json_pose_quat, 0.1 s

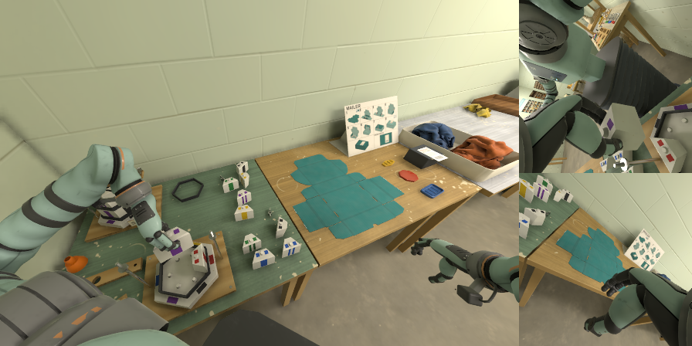R 419 -262 193, 0 0 -100, 94 35 0, 50, tips 13 8 105, 18 70 106, 3 71 106. L 202 321 276, 21 -13 -97, 53 85 0, 30, tips 13 -17 104, 17 -60 105, 4 -60 105. Base. Head 24 38. Camera 105 36 660, 67 31 -67, 40 -92 -3
{"right": {"position": [0.419, -0.262, 0.193], "rotation": [0.001, -0.572, -0.820, 0.000], "gripper": 0.050, "thumb": [0.013, 0.008, 0.105], "index": [0.018, 0.070, 0.106], "middle": [0.003, 0.071, 0.106]}, "left": {"position": [0.202, 0.321, 0.276], "rotation": [0.119, 0.273, 0.954, -0.035], "gripper": 0.030, "thumb": [0.013, -0.017, 0.104], "index": [0.017, -0.060, 0.105], "middle": [0.004, -0.060, 0.105]}, "base": [0.000, 0.000, 0.000], "head": [0.414, 0.670]}

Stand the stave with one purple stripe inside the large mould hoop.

{"right": {"position": [0.418, -0.262, 0.193], "gripper": 0.051, "thumb": [0.013, 0.007, 0.105]}, "left": {"position": [0.168, 0.339, 0.249], "rotation": [0.128, 0.410, 0.901, -0.057], "gripper": 0.015, "thumb": [0.015, -0.042, 0.097], "index": [0.016, -0.044, 0.101], "middle": [0.003, -0.052, 0.102]}}
